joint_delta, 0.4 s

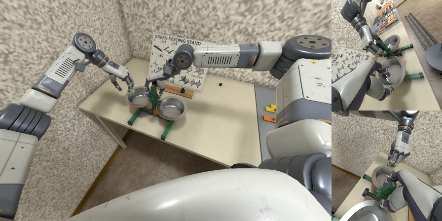R joints 100 47 -104 107 99 -42 13, 523 -80 1021, -14 16 -98, 67 75 2, 35, tips 15 21 124, 24 71 125, 7 72 126, -10 42 59, -22 41 54. L joints 75 19 -58 62 99 -92 -66, 604 55 1024, 0 0 -100, 30 95 0, 30, tips 15 -24 125, 24 -70 125, 7 -70 125, -10 -40 66, -21 -39 60. Torso joints 711. Base. Head -16 52. Camera 122 -21 1415, 59 -17 -79, -28 -96 0

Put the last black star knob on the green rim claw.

R508502509499511487497509t500496500i500506500m500505499r500500505l500499504 L500500500501500500500500t500500500i500500500m500500500r500500500l500500500 B500500500
